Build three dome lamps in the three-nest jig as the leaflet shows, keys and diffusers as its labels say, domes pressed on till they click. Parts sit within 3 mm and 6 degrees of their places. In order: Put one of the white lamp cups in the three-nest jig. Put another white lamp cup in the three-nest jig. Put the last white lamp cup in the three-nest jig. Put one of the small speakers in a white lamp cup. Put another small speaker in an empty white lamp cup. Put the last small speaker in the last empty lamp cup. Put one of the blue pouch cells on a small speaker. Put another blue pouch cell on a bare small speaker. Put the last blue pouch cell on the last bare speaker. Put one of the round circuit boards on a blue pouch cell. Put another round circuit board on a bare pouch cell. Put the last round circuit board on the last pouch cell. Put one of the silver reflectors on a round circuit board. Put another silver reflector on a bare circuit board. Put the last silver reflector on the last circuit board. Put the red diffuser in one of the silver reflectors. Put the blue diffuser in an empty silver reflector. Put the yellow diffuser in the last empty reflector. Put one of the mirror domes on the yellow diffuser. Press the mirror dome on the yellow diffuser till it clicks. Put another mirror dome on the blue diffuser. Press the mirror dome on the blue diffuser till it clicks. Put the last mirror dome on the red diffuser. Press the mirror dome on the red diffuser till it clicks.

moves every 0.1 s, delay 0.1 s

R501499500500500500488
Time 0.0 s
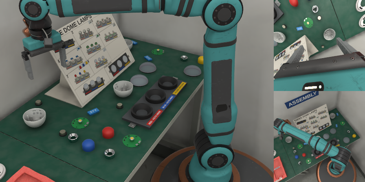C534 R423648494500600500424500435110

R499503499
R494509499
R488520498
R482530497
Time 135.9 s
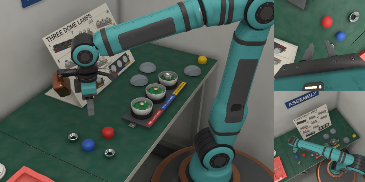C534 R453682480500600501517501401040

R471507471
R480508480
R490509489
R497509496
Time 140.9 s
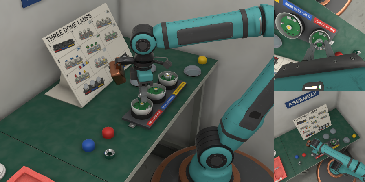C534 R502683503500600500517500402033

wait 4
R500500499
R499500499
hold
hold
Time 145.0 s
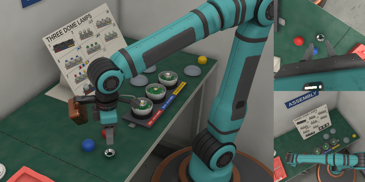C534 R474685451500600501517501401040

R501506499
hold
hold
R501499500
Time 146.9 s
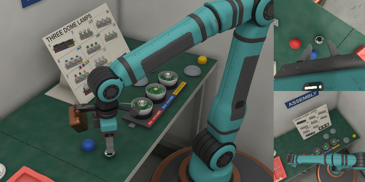C534 R475694451500600500517500401052

R501520500
R501510500
hold
hold
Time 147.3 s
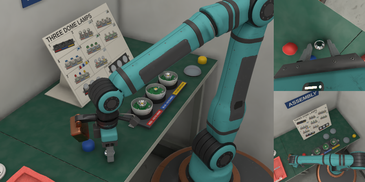C534 R474701451500600500517500401052

hold
R502499500500500500476
hold
hold
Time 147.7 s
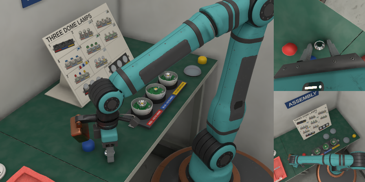C534 R475701451500600500517500401032

hold
R501497499
R501490500500500500494
R502481501
R505469508
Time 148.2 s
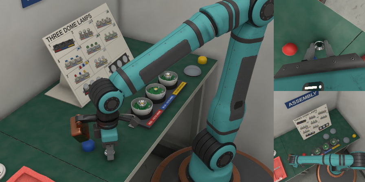C534 R475700451500600500517500401032

R510460516
R517457530
R523460542
R528468552
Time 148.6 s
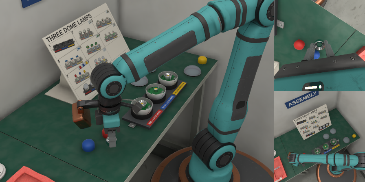C534 R478687457500600500517500401032

R530475556
R532482558
R532488559
R533493560
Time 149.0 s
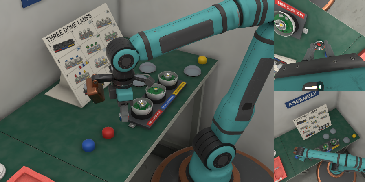C534 R489678477500600499517499401032

R532497561
R532499559
R530501557
R529502554
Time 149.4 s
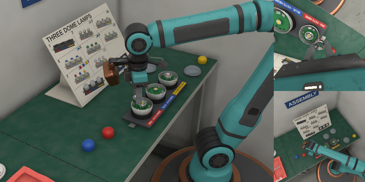C534 R500677498500600499517499401032

R527503551
R525504549
R524506547501501500500
R522508542
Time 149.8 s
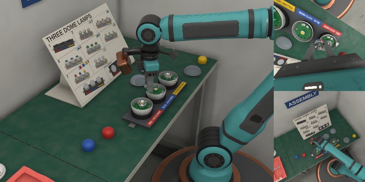C534 R510678516500600499517499401032

R517510532
R510511521
R504511511
R501509504
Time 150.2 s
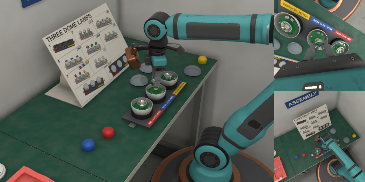C534 R516681527500600499516499401032

R500506500
hold
hold
hold
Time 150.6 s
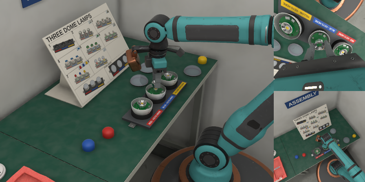C534 R516684527500600500516500401032

hold
hold
R499500500
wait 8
R500506500
R501511500
